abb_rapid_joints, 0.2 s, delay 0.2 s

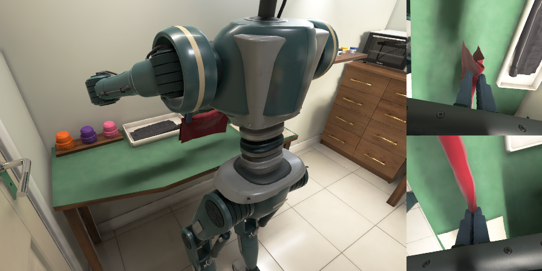R joints 91 42 -113 133 -116 74 8, 334 -138 917, 17 -1 -98, 98 -4 17, 2. L joints 68 25 -89 123 57 -96 5, 338 42 919, 20 0 -98, 98 -3 20, 9. Torso joints 445. Base. Camera -383 434 1374, 70 -46 -55, -54 -84 2
T_ROB_R: MoveAbsJ [90.7,41.9,-113.4,132.6,-116.0,74.1,8.5], vmax, fine, tool0;
T_ROB_R: g_MoveTo 2.1;
T_ROB_L: MoveAbsJ [67.5,24.8,-89.2,123.5,56.6,-95.5,5.2], vmax, fine, tool0;
T_ROB_L: g_MoveTo 8.8;
Set_torso [445.1];
Set_base [0.0,0.0,0.0];

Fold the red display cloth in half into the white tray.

T_ROB_R: MoveAbsJ [89.6,32.7,-111.7,130.4,-116.7,76.8,15.5], vmax, fine, tool0;
T_ROB_R: g_MoveTo 3.2;
T_ROB_L: MoveAbsJ [67.4,33.4,-89.7,129.3,54.3,-93.7,3.1], vmax, fine, tool0;
T_ROB_L: g_MoveTo 7.3;
Set_base [0.0,-0.1,0.0];
